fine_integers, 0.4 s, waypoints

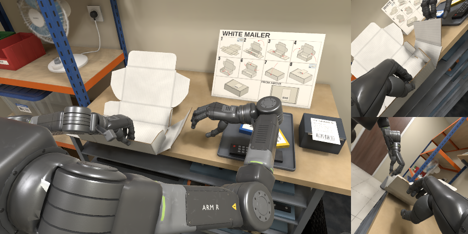R 471 -266 947, -2 59 -81, -3 81 59, 43, tips 15 18 124, 21 76 126, 4 76 125, -13 77 122, -28 78 110. L 382 -28 915, 14 -5 -99, -95 29 -15, 0, tips 16 -41 124, 20 -55 127, 4 -51 124, -12 -46 121, -28 -50 109. Base. Camera -97 -415 1470, 72 31 -62, 34 -94 -7
47129,-26597,94703,584,-29752,-9699,4309,1474,1797,12425,2111,7606,12571,413,7606,12547,-1253,7658,12179,-2752,7843,10954,38246,-2795,91452,-18175,24535,-1836,0,1592,-4126,12441,1986,-5516,12669,419,-5118,12390,-1226,-4570,12067,-2768,-4979,10939,0,0,0

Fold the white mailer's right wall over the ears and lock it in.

47131,-26601,94696,495,-29843,-9585,4315,1486,1809,12427,2105,7544,12569,415,7548,12545,-1247,7586,12180,-2743,7803,10951,38262,-2736,91340,-18138,24588,-1781,221,1568,-3835,12430,2019,-5798,12675,422,-5446,12388,-1228,-4838,12085,-2765,-5331,10936,-4,68,-1
